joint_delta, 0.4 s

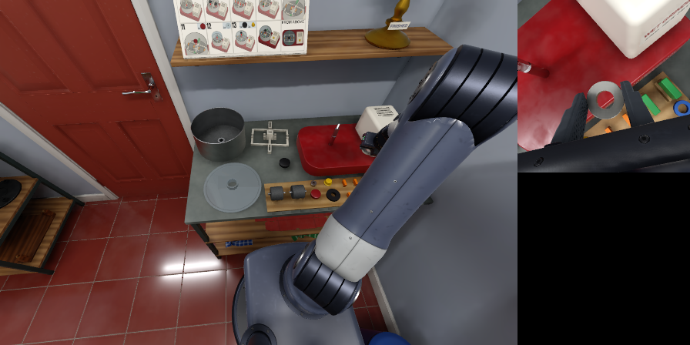R joints 43 37 95 30 20 137, 483 -339 192, 49 -22 -84, -42 -91 -1, 42. Torso joints 539. Base. Camera 12 145 773, 57 -6 -82, -11 -99 0

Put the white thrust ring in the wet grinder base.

R451485447402549626490
